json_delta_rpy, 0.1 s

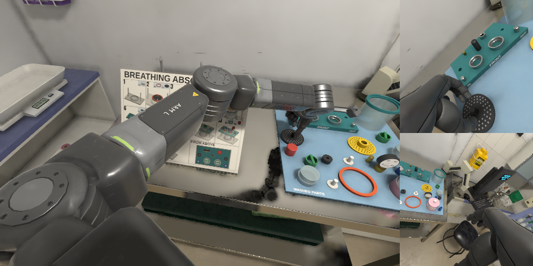R 365 -388 482, 0 0 -100, 100 0 0, 96, tips 15 -12 123, 21 106 124, 4 106 125, -13 107 122, -28 104 102. L 677 116 60, 0 0 -100, -93 -37 0, 37, tips 15 -21 124, 23 -73 126, 6 -73 126, -10 -40 66, -22 -39 60. Base. Head 41 45. Camera 54 51 552, 53 47 -71, 66 -75 0

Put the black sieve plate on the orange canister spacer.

{"left": {"position": {"x": -1.0, "y": 0.6, "z": -4.4}, "rotation": {"roll": 0.2, "pitch": -0.2, "yaw": 0.0}, "grip": 0.28, "thumb": {"thumb_x": 0.0, "thumb_y": -2.6, "thumb_z": 0.0}, "index": {"index_x": 0.0, "index_y": 3.6, "index_z": 0.0}, "middle": {"middle_x": 0.0, "middle_y": 2.6, "middle_z": 0.0}}}
